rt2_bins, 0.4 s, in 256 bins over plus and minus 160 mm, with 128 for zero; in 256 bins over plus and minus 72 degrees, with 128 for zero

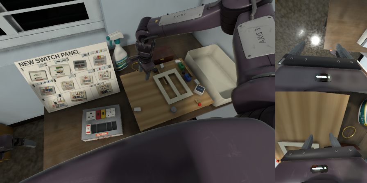R 528 -210 109, 0 0 -100, 98 17 0, 57. L 332 422 127, 0 0 -100, 0 -100 0, 110. Base. Head -20 60. Camera 118 -21 697, 47 -17 -87, -34 -94 0

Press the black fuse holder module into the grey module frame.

0 158 70 126 128 128 133 123 128 128 128 128 128 128 0 128 128 128 128 128
